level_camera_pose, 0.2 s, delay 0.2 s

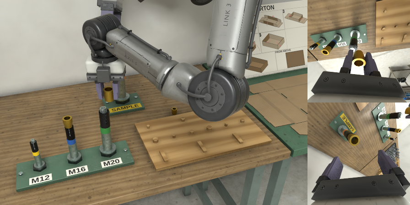R -149 371 1057, -9 91 -41, -11 -41 -90, 94. L -126 451 746, 0 100 0, 100 0 -4, 30. Base. Camera 672, 0 55 84, 100 1 0
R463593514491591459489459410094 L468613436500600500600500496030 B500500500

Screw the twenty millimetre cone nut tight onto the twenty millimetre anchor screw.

L463615435500600500600500498021
